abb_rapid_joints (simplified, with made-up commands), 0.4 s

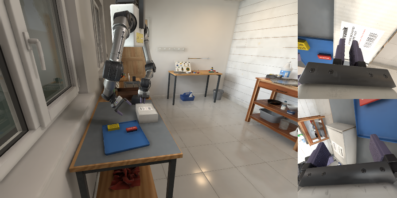R joints 7 45 -122 96 -63 -83 27, 39 -263 147, 74 13 -66, -58 -36 -73, 94. L joints 14 7 -90 89 22 -79 20, 128 -78 145, -13 -5 -99, 91 38 -14, 15. Torso joints 699. Base. Camera 404 -1204 605, -18 92 -35, 98 20 2
T_ROB_R: MoveAbsJ [7.4,45.4,-122.4,96.3,-63.1,-82.7,27.3], v10, fine, tool0;
T_ROB_R: g_MoveTo 94.0;
T_ROB_L: MoveAbsJ [14.3,7.0,-90.3,88.6,21.9,-79.1,19.5], v10, fine, tool0;
T_ROB_L: g_MoveTo 14.5;
Set_torso [698.7];
Set_base [0.0,0.0,0.0];

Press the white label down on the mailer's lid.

T_ROB_R: MoveAbsJ [7.3,45.5,-122.5,96.3,-63.1,-82.7,27.4], v10, fine, tool0;
T_ROB_L: MoveAbsJ [16.4,15.4,-84.3,102.1,36.7,-83.1,14.8], v200, fine, tool0;
T_ROB_L: g_MoveTo 50.1;
